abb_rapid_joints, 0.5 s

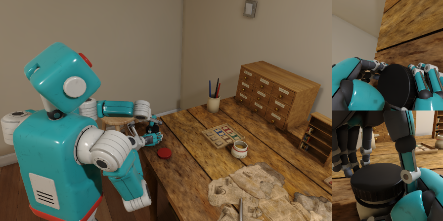R joints 13 12 -32 110 -49 -69 128, 410 -114 780, 85 22 -48, 32 -94 14, 53, tips 11 -1 82, 14 61 83, 3 62 82, -8 60 80, -17 60 72. L joints 85 -11 -86 66 39 -84 79, 407 -115 813, 0 1 -100, -100 -2 0, 62, tips 10 5 82, 14 -68 83, 3 -67 83, -9 -68 81, -19 -67 68. Torso joints 253. Camera -308 -426 1403, 80 28 -54, 32 -95 -1
T_ROB_R: MoveAbsJ [13.0,12.3,-31.8,110.2,-48.7,-68.6,127.5], vmax, fine, tool0;
T_ROB_R: g_MoveTo 52.9;
T_ROB_R: Set_thumb [10.6,-1.1,81.9];
T_ROB_R: Set_index [14.4,61.3,82.8];
T_ROB_R: Set_middle [2.9,62.1,82.4];
T_ROB_R: Set_ring [-7.5,60.4,80.1];
T_ROB_R: Set_little [-17.3,59.7,72.0];
T_ROB_L: MoveAbsJ [84.5,-11.2,-85.7,66.1,38.8,-83.7,79.4], vmax, fine, tool0;
T_ROB_L: g_MoveTo 62.3;
T_ROB_L: Set_thumb [9.7,4.6,81.9];
T_ROB_L: Set_index [14.2,-67.7,82.7];
T_ROB_L: Set_middle [2.7,-67.3,83.0];
T_ROB_L: Set_ring [-8.6,-67.6,80.6];
T_ROB_L: Set_little [-18.8,-67.4,68.4];
Set_torso [252.6];

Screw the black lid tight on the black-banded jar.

T_ROB_R: MoveAbsJ [12.9,12.4,-31.6,110.1,-48.3,-68.4,127.7], vmax, fine, tool0;
T_ROB_R: g_MoveTo 38.2;
T_ROB_R: Set_thumb [8.7,22.2,80.1];
T_ROB_R: Set_index [13.0,48.8,82.9];
T_ROB_R: Set_middle [3.8,55.1,82.3];
T_ROB_R: Set_ring [-7.2,55.5,80.4];
T_ROB_R: Set_little [-25.3,59.7,71.0];
T_ROB_L: MoveAbsJ [84.5,-11.8,-86.6,65.2,38.9,-83.7,81.1], vmax, fine, tool0;
T_ROB_L: g_MoveTo 55.5;
T_ROB_L: Set_thumb [9.7,-0.9,82.8];
T_ROB_L: Set_index [13.3,-68.8,82.4];
T_ROB_L: Set_middle [2.7,-63.3,83.0];
T_ROB_L: Set_ring [-8.6,-63.6,80.6];
T_ROB_L: Set_little [-18.7,-65.0,69.6];
